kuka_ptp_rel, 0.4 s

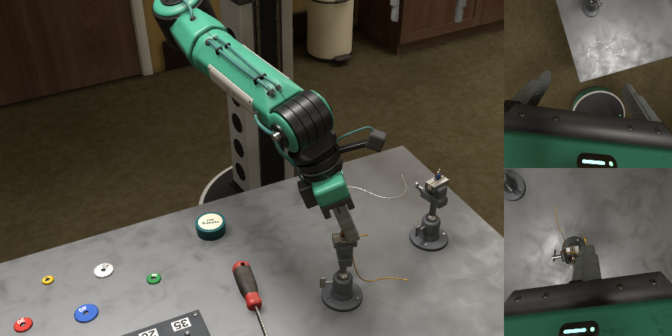R joints 72 33 -66 39 83 -67 116, 840 -407 967, 31 23 -92, 87 -46 18, 0. L joints 96 21 -90 102 -97 77 -130, 581 -33 1143, 24 -21 -95, -55 -83 4, 110. Torso joints 734. Camera 1439 -908 1668, -71 39 -59, 51 86 -5

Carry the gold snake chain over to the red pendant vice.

R: PTP_REL {A1 -2.13, A2 5.90, A3 -0.22, A4 6.80, A5 3.72, A6 1.81, A7 1.31}
L: PTP_REL {A1 -1.88, A2 2.50, A3 0.31, A4 3.34, A5 -4.82, A6 -7.30, A7 -11.86}
